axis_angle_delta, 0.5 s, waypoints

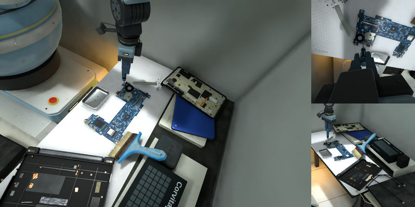R 571 54 145, -3 -1 -100, 40 -92 0, 17. Camera 796 -333 595, -11 56 -82, 89 43 17

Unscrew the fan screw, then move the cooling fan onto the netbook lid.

position: -0.1 -0.8 0.0; rotation: 0.00 0.00 -1.00 67.9; gripper: 0.0
